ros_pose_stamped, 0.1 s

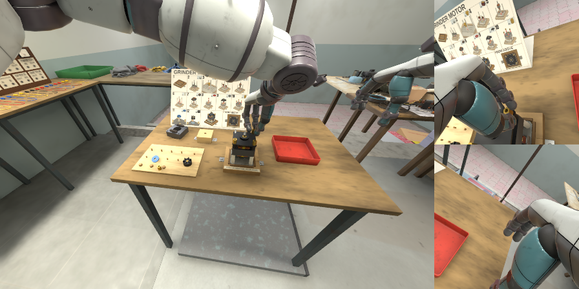R 726 -449 220, -1 0 -100, 100 -5 -1, 90, tips 22 3 153, 34 113 155, 9 113 154. L 724 -96 142, 1 -1 -100, -90 -44 0, 7, tips 21 -43 153, 34 -68 155, 9 -73 154. Base. Head 4 38. Camera 264 6 420, 79 6 -61, 7 -100 0
right_pose: {position: {x: 0.7264, y: -0.4491, z: 0.2197}, orientation: {x: -0.725, y: -0.688, z: 0.003, w: 0.002}}
right_gripper: {position: 0.0898}
right_thumb: {thumb_x: 0.0216, thumb_y: 0.0029, thumb_z: 0.1533}
right_index: {index_x: 0.0339, index_y: 0.1132, index_z: 0.1547}
right_middle: {middle_x: 0.0094, middle_y: 0.1129, middle_z: 0.1543}
left_pose: {position: {x: 0.7237, y: -0.0959, z: 0.1423}, orientation: {x: 0.847, y: -0.531, z: 0.005, w: 0.003}}
left_gripper: {position: 0.0073}
left_thumb: {thumb_x: 0.0215, thumb_y: -0.0425, thumb_z: 0.1532}
left_index: {index_x: 0.0343, index_y: -0.0678, index_z: 0.1551}
left_middle: {middle_x: 0.0086, middle_y: -0.0725, middle_z: 0.1541}
base: {forward: 0.0000, left: 0.0000, turn_left: 0.000}
head: {pan: 0.074, tilt: 0.661}

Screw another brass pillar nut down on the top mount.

right_pose: {position: {x: 0.7266, y: -0.4490, z: 0.2194}, orientation: {x: -0.725, y: -0.688, z: 0.004, w: 0.003}}
right_gripper: {position: 0.0902}
right_thumb: {thumb_x: 0.0216, thumb_y: 0.0025, thumb_z: 0.1532}
right_index: {index_x: 0.0338, index_y: 0.1135, index_z: 0.1547}
right_middle: {middle_x: 0.0094, middle_y: 0.1131, middle_z: 0.1543}
left_pose: {position: {x: 0.7227, y: -0.0943, z: 0.1407}, orientation: {x: 0.758, y: -0.652, z: 0.001, w: 0.003}}
left_gripper: {position: 0.0000}
left_thumb: {thumb_x: 0.0225, thumb_y: -0.0511, thumb_z: 0.1506}
left_index: {index_x: 0.0333, index_y: -0.0655, index_z: 0.1531}
left_middle: {middle_x: 0.0086, middle_y: -0.0674, middle_z: 0.1526}
base: {forward: 0.0000, left: -0.0001, turn_left: 0.000}
